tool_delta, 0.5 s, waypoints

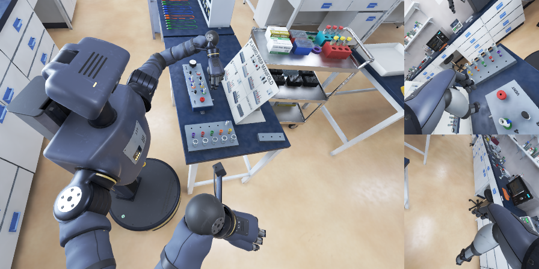R 144 553 38, 0 100 0, 98 0 -18, 96, tips 15 -12 123, 21 106 124, 4 106 125, -13 107 122, -28 104 102. L 119 700 724, 6 99 -14, -26 15 95, 28, tips 15 -25 124, 24 -68 126, 6 -68 125, -10 -40 66, -22 -39 59. Base. Camera 1663, 8 86 51, 100 -9 0

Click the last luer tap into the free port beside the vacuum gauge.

R500500500500500500500 L507366497494498552499t500500500i500499500m500500500r500500500l500500500 B500500500
